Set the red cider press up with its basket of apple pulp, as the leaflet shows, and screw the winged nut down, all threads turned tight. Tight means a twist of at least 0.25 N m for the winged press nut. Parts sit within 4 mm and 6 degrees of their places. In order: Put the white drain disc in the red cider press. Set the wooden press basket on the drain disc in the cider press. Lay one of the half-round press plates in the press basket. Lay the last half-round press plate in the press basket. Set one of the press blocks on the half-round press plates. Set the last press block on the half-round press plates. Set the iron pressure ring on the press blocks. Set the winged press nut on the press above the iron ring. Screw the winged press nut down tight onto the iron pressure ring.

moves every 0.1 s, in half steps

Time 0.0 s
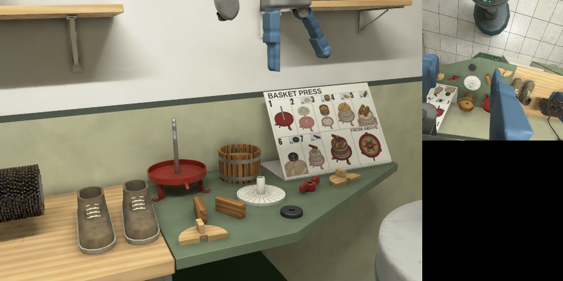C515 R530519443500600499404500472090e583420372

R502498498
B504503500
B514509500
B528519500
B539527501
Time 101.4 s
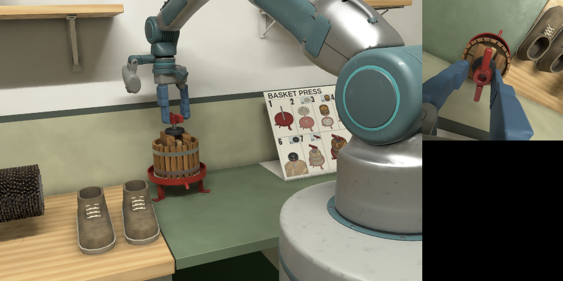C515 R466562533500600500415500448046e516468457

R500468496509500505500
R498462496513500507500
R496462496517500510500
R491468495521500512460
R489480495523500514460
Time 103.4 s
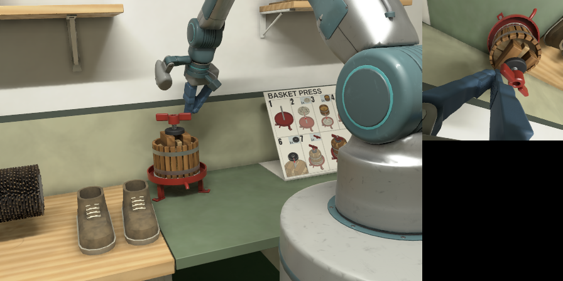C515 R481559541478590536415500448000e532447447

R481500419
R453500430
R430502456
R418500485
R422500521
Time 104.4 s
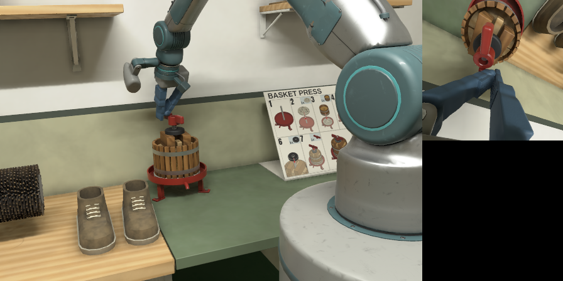C515 R460560541479591535414500448000e521455449

R512498519
hold
R504498500
hold
hold
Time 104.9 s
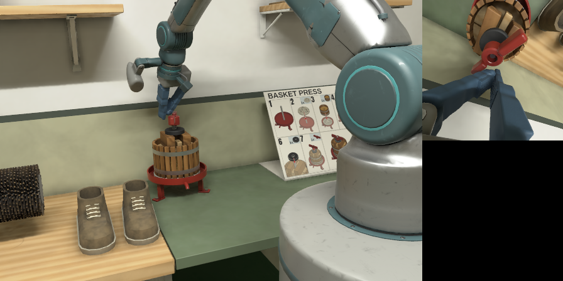C515 R461560544478591536415500448000e521456450

R515498511
R530500521500498502500
R557500525
R576500515500498502500
R583498486
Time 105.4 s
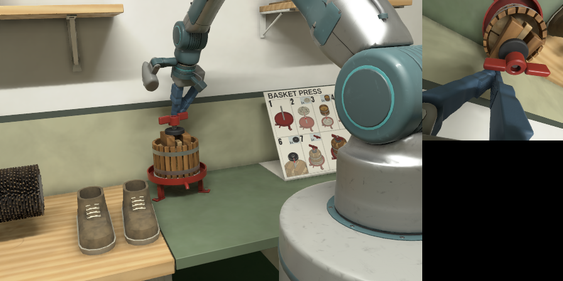C515 R473561548477591536415499447000e526455452

R575498459
R552496433
R525500419
R488500417
R459500427
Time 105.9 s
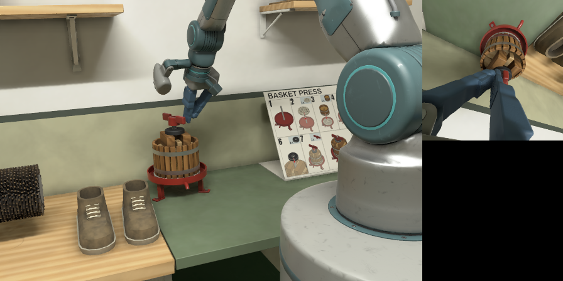C515 R479561531477590536415499447000e532445443

R433500452
R422500479
R421500513500498500500
R432498542
R456498566
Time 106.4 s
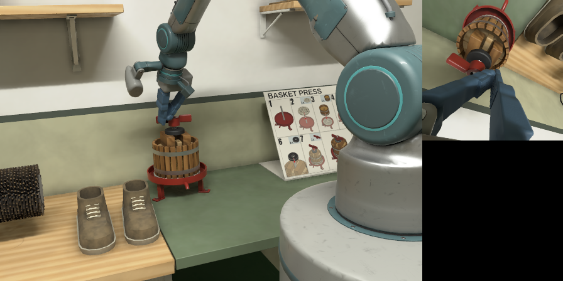C515 R461562533477591536415500447000e523449443

R485498578
R523498578
R552498567
R576498545
R585498512
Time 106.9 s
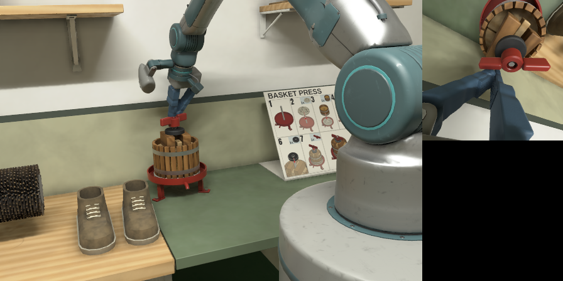C515 R470562548477591535416499446000e525456452

R582496472
R567496446
R539498426
R510500417
R475502420
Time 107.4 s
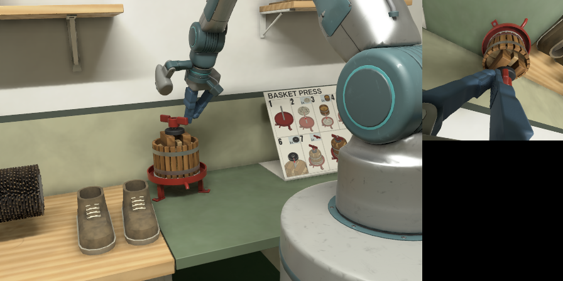C515 R480562533476590536416499446000e532446445

R448500435
R426500465
R419500493
R424500527
R440498552
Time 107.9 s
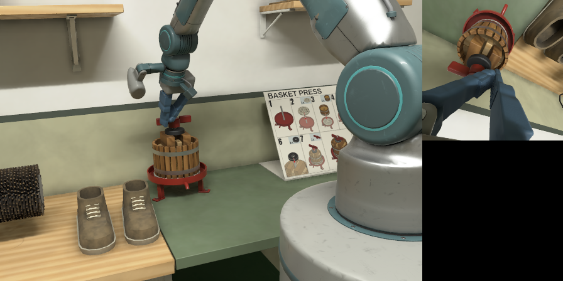C515 R463563531477591536415500447000e523448442

R468496565
R492496565
R509496551
R513500535
R512498517
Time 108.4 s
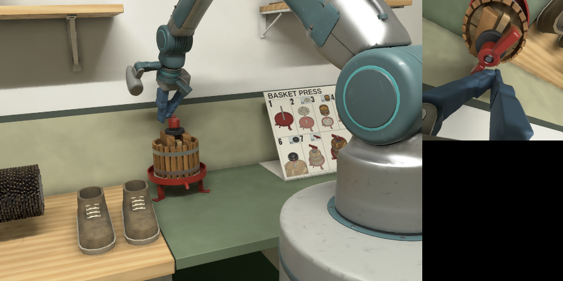C515 R460563543477591535416500446000e521457450

R509498505
hold
hold
hold
R515498511
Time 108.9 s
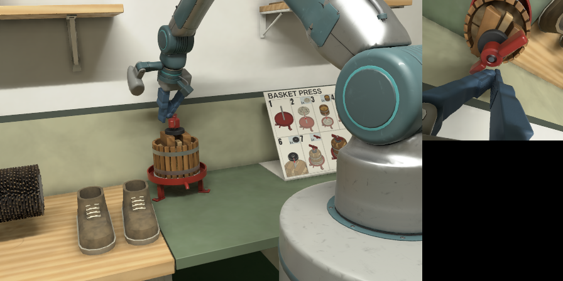C515 R461563544477590536416500446000e521457451

R530498521
R555498525
R574498515
R581496491
R577496463
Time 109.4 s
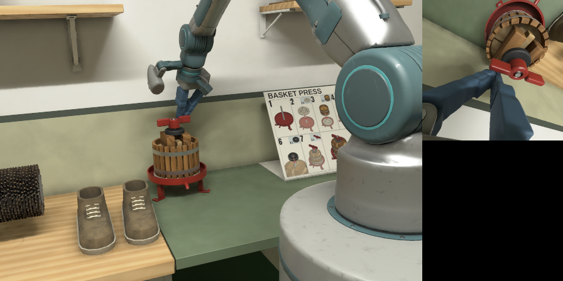C515 R476563547476590536416499446000e528454452

R554498437
R529500421
R492500418
R465498425
R439500447
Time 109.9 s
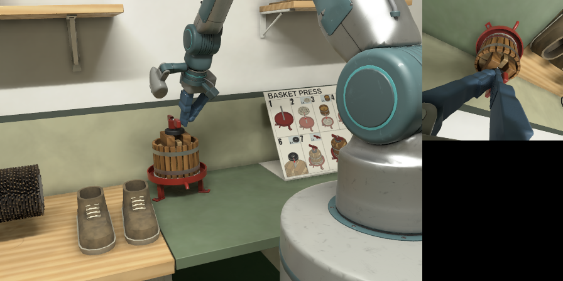C515 R477563529477590536416500446000e530444442

R423500473498500500500
R420500507
R429498535
R451498561
R479498574
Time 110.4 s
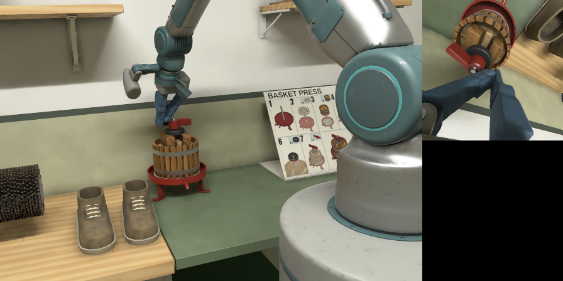C515 R460564535477591535415499447000e521452445

R515498579
R543498572
R569498552
R582498523
R583498482
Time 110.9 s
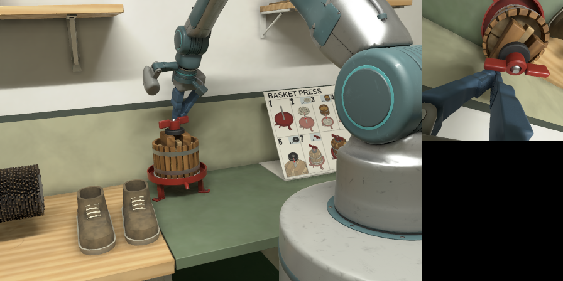C515 R473564548476591535416499446000e526456453

R572496455
R544498438
R516500430
R495502428
R486502431
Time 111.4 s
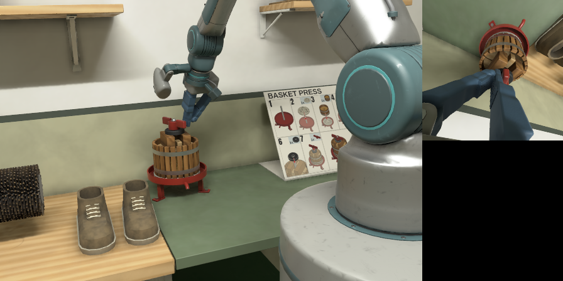C515 R479564533476590536416499446000e531446445

R479500442
R470498455
R464498475
R461500490
R466500503
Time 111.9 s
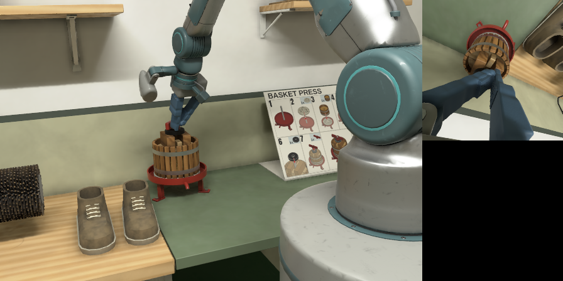C515 R471565525477590536415499447000e527445441

R471498509
R479496514
R485496511
R491496509
hold
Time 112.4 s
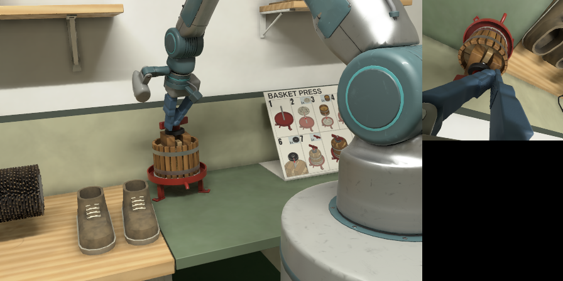C515 R468565527477591535415499447000e525447442

hold
hold
R502492498
R511486491
R517468484
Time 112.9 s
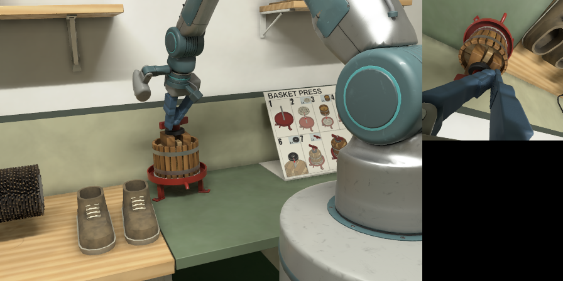C515 R468564526477591535416499446000e525446441

R520450478
R523434468
R530428455500500500540
R539424442500500500540
R542426434500500500540
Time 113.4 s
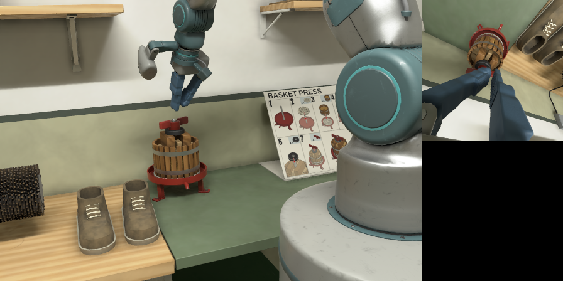C515 R474549518476590536416499446006e533435429

R544430432498500500540
R540438436498500498530
R533448449
R526458457
R519470468
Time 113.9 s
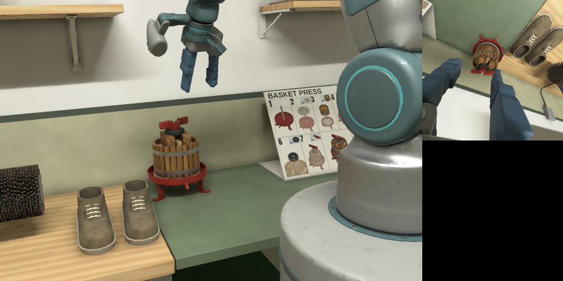C515 R483534503476590536416499446060e544426413

R514478479
R509488487
hold
R502498498
hold
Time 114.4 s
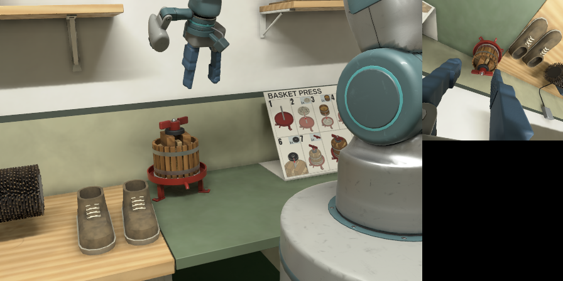C515 R484532501477591535416499446060e546425410

hold
hold
hold
hold
hold
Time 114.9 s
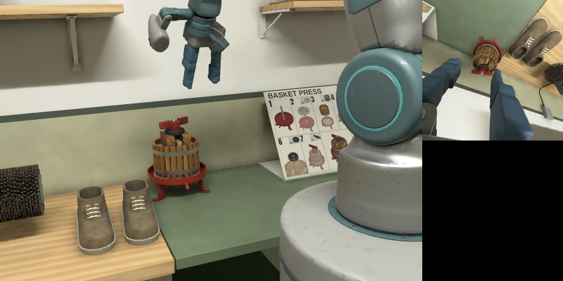C515 R484532501477591535416499446060e546425410

hold
hold
hold
hold
hold
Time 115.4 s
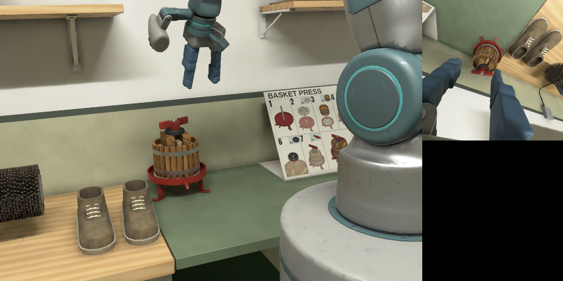C515 R484532501477591535416499446060e546425410

done
